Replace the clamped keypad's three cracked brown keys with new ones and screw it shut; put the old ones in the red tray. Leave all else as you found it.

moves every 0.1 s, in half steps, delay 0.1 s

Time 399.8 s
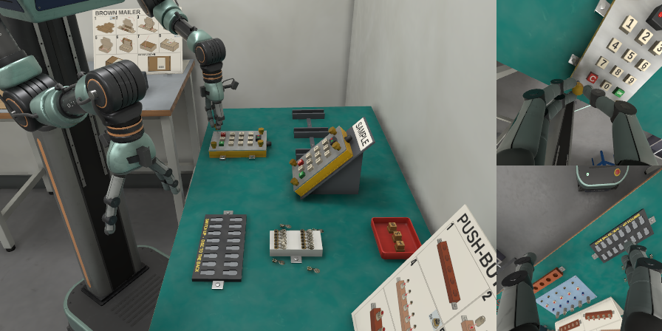C532 R442616409500600500561500579126t500425646i512574647m488574647e383582456 L465650559500600500540500409008t500513646i512488647m488489647e417563615

hold
hold
hold
L496504501
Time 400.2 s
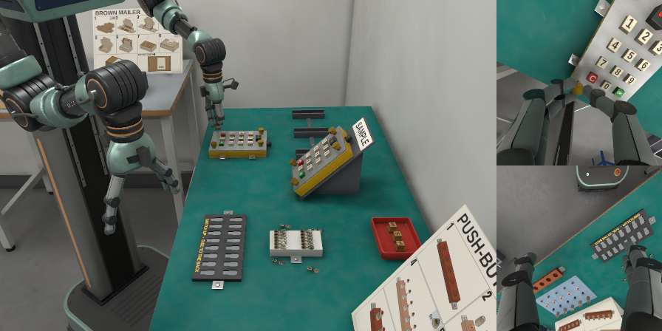C532 R442616409500600500561500579126t500425646i512574647m488574647e383582456 L465650559500600500540500408008t500513645i512488647m488489647e417563615

L496508501
L498508498
L498506498
L498504500
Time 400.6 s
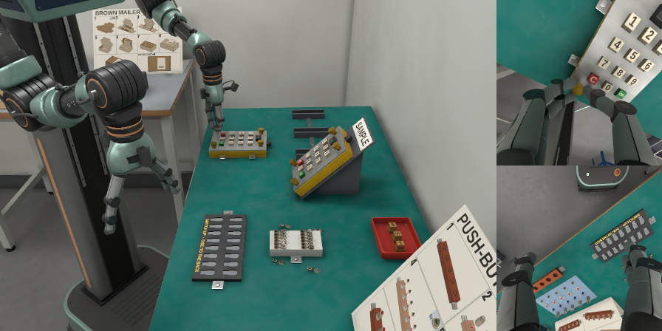C532 R442616409500600500561500579126t500425646i512574647m488574647e383582456 L465652559500600500540500408008t500513645i512488647m488489647e416564614

L498504500
hold
L496502501
hold
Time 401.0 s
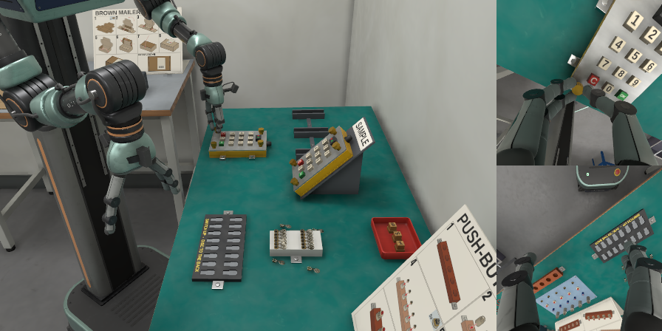C532 R442616409500600500561500579126t500425646i512574647m488574647e383582456 L465653559500600500540500408008t500513645i512488647m488489647e415565613

hold
L496500501500546500500t500491496i500507497
L496500501500592500500t500493497i500506497m500505498
L496500501500612500500t500492497m500506498
